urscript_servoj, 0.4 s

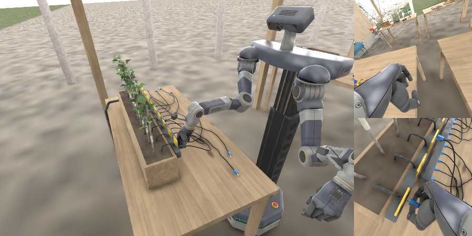R joints -45 70 62 47 -65 -78 104, 653 9 148, 33 49 -81, 5 -86 -51, 3, tips 18 34 105, 18 59 108, 6 45 63, -10 43 56, -22 42 51. L joints 63 44 -4 84 38 -101 -17, 424 540 222, 10 -28 -96, -94 -34 0, 15, tips 17 -26 107, 17 -68 107, 6 -44 74, -10 -40 66, -22 -39 60. Torso joints 688. Base. Camera 948 721 854, -31 -78 -55, -92 39 -5
servoj([-0.7845, 1.2145, 1.0907, 0.8188, -1.1372, -1.3601, 1.8086]) # right
rq_move(247) # right
set_thumb([0.018, 0.034, 0.105]) # right
set_index([0.018, 0.059, 0.108]) # right
set_middle([0.006, 0.045, 0.063]) # right
set_ring([-0.010, 0.043, 0.056]) # right
set_little([-0.022, 0.042, 0.051]) # right
servoj([1.0958, 0.7605, -0.0762, 1.4732, 0.6667, -1.7713, -0.2884]) # left
rq_move(214) # left
set_thumb([0.017, -0.026, 0.107]) # left
set_index([0.017, -0.068, 0.107]) # left
set_middle([0.006, -0.044, 0.074]) # left
set_ring([-0.010, -0.040, 0.066]) # left
set_little([-0.022, -0.039, 0.060]) # left
set_torso([0.688])
set_base([0.000, 0.000, 0.0000])

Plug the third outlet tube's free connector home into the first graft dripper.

servoj([-0.7766, 1.2199, 1.0875, 0.8031, -1.1395, -1.3561, 1.8151]) # right
rq_move(255) # right
set_thumb([0.023, 0.063, 0.084]) # right
set_index([0.026, 0.030, 0.083]) # right
set_middle([0.006, 0.044, 0.063]) # right
set_ring([-0.010, 0.043, 0.057]) # right
servoj([1.0961, 0.7609, -0.0762, 1.4707, 0.6667, -1.7701, -0.2896]) # left
rq_move(215) # left
set_ring([-0.010, -0.040, 0.065]) # left
set_little([-0.021, -0.039, 0.059]) # left
set_base([0.000, 0.000, 0.0004])
